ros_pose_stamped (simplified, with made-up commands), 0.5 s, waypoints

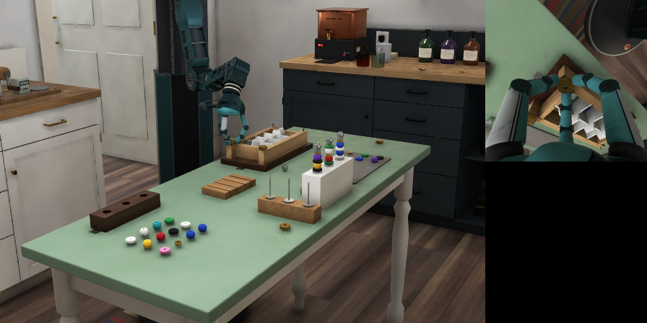R 453 105 82, 0 0 -100, -81 59 0, 25, tips 0 -22 152, 18 10 151, -17 10 151. Base. Camera 2440 -279 644, -93 20 -30, 21 98 -2
pose: {position: {x: 0.4526, y: 0.1045, z: 0.0819}, orientation: {x: 0.455, y: -0.890, z: 0.001, w: 0.003}}
gripper: {position: 0.0248}
thumb: {thumb_x: 0.0000, thumb_y: -0.0215, thumb_z: 0.1516}
index: {index_x: 0.0178, index_y: 0.0103, index_z: 0.1510}
middle: {middle_x: -0.0173, middle_y: 0.0100, middle_z: 0.1512}
base: {forward: 0.0000, left: 0.0000, turn_left: 0.000}

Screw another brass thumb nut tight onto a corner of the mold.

pose: {position: {x: 0.4533, y: 0.1047, z: 0.0819}, orientation: {x: 0.667, y: -0.745, z: 0.002, w: -0.002}}
gripper: {position: 0.0240}
thumb: {thumb_x: 0.0000, thumb_y: -0.0191, thumb_z: 0.1515}
index: {index_x: 0.0149, index_y: 0.0088, index_z: 0.1508}
middle: {middle_x: -0.0161, middle_y: 0.0094, middle_z: 0.1511}
